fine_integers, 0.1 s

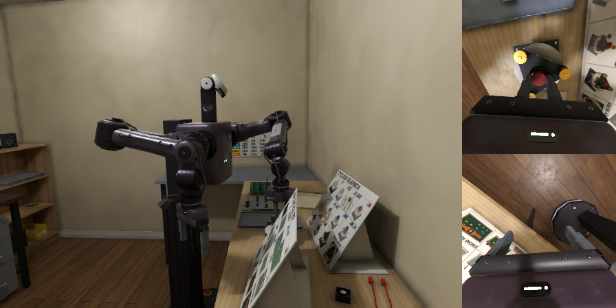R 161 -465 146, 0 0 -100, -84 55 0, 110. L 389 -103 109, 0 0 -100, 100 -6 0, 29. Base. Camera 512 -1199 545, -29 95 -15, 96 28 -3
16095,-46540,14565,-14921,27619,32,11000,38911,-10262,10883,-22855,-21519,-21,2866,0,0,0

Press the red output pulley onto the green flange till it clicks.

16109,-46554,14544,-14923,27621,64,11000,38898,-10307,10843,-22866,-21502,-5,3966,2,-8,-3
